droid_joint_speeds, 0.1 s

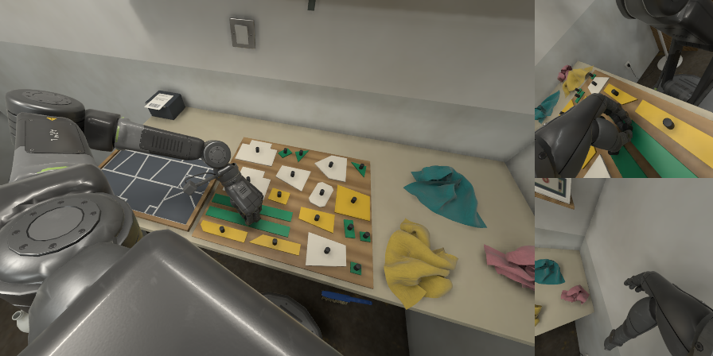R joints 159 58 -104 75 -94 115 -145, 348 -464 623, 0 0 -100, 87 -50 0, 96, tips 15 -12 123, 21 106 124, 4 106 125, -13 107 122, -28 104 102. L joints 76 77 -109 118 111 -45 -76, 264 254 28, 0 0 -100, 13 99 0, 6, tips 15 -36 124, 24 -58 125, 6 -55 125, -10 -40 64, -21 -39 58. Torso joints 366. Base. Head 33 52. Camera 55 41 601, 51 34 -79, 55 -84 0

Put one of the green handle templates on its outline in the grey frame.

[0.00, 0.00, 0.00, 0.00, 0.00, 0.00, 0.00, 0.00, 0.000, 0.000, 0.000, 0.000, 0.000, 0.000, 0.000, 0.000, 0.000, 0.000, 0.000, 0.000, 0.000, 0.000, 0.000, 0.00, 0.00, 0.00, 0.00, 0.00, 0.00, 0.00, 1.00, 0.000, 0.000, 0.000, -0.003, 0.016, -0.005, 0.002, 0.008, -0.011, 0.000, 0.001, -0.013, 0.005, -0.010, -0.023, 0.000, 0.000, 0.000, 0.00, 0.00, 0.00]
